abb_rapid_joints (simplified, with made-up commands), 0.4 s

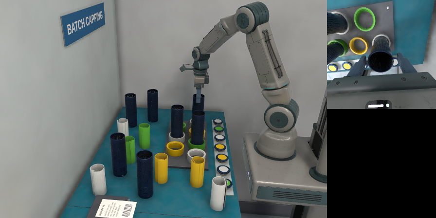R joints 22 21 -26 113 12 50 -54, 385 -305 178, 0 1 -100, 0 -100 -1, 76. Torso joints 488. Base. Camera 369 1061 756, 13 -89 -43, -99 -14 0
MoveAbsJ [21.8,20.6,-25.8,112.5,11.9,49.7,-53.9], v10, fine, tool0;
g_MoveTo 75.7;
Set_torso [487.7];
Set_base [0.0,0.0,0.0];

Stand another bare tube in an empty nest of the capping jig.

MoveAbsJ [20.5,20.7,-25.8,103.9,10.7,58.2,-50.6], v150, fine, tool0;
Set_base [0.1,0.0,0.0];
